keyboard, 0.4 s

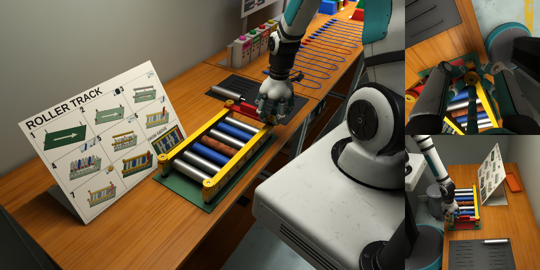R 224 572 803, 0 100 -1, -38 -1 -92, 37, tips 0 -26 147, 25 -8 147, 15 22 147, -16 21 147, -23 -4 146. Base. Camera 662, -1 63 78, 100 1 0

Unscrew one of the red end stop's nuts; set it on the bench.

> r3 w1 e46 x1 middle -1 -2 0 little 0 -1 0
